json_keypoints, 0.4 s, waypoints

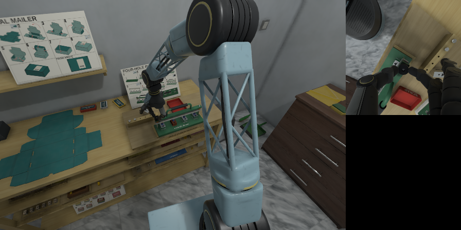R 683 110 954, 0 0 -100, 78 62 0, 24, tips 0 -25 175, 30 102 174, 0 23 178, -30 99 175. Camera 19 183 1635, 68 -18 -71, -25 -97 0
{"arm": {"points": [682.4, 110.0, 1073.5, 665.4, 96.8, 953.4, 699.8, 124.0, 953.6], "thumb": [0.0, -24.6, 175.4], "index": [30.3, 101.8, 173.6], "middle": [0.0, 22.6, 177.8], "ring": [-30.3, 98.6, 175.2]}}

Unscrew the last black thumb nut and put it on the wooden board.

{"arm": {"points": [682.0, 109.6, 1074.0, 680.6, 96.0, 954.0, 684.7, 124.6, 954.1], "thumb": [0.0, -15.6, 171.9], "index": [30.3, 101.3, 173.9], "middle": [0.0, 7.7, 172.7], "ring": [-30.3, 98.4, 175.3]}}
